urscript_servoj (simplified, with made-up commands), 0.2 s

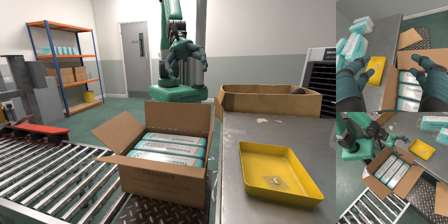R joints -70 4 137 -3 -14 116, 221 459 1083, 26 76 -60, 80 -52 -32, 91, tips 18 -56 147, 18 51 147, -18 51 147, -18 -51 147. Torso joints 767. Camera 522 920 1124, -41 -85 -32, -89 45 -3
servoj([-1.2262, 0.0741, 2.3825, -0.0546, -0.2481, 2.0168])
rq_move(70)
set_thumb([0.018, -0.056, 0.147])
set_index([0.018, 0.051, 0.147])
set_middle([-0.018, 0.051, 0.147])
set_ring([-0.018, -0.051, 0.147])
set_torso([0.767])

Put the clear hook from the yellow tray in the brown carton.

servoj([-1.3308, 0.1479, 2.3392, 0.2160, -0.2648, 1.7491])
rq_move(104)
set_thumb([0.018, -0.049, 0.147])
set_index([0.018, 0.039, 0.147])
set_middle([-0.018, 0.039, 0.147])
set_ring([-0.018, -0.039, 0.147])
